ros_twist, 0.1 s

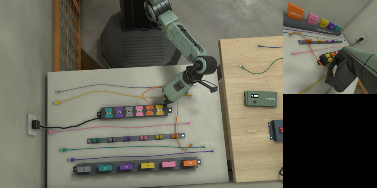R 541 104 905, -7 -5 -100, 54 -84 1, 0, tips 22 48 129, 25 64 130, 8 54 76, -14 52 67. Base. Camera 799 -56 2269, -20 1 -98, 5 100 0

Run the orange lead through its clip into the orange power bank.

twist: {linear: {x: -0.109, y: 0.005, z: 0.030}, angular: {x: 0.10, y: -0.15, z: 0.31}}
gripper: {position: 0.001}
thumb: {thumb_x: 0.000, thumb_y: 0.000, thumb_z: 0.000}
index: {index_x: 0.000, index_y: 0.000, index_z: 0.000}
middle: {middle_x: 0.000, middle_y: 0.000, middle_z: 0.000}
ring: {ring_x: 0.000, ring_y: 0.000, ring_z: 0.000}
cmd_vel: {linear: {x: 0.000, y: 0.000}, angular: {z: 0.00}}
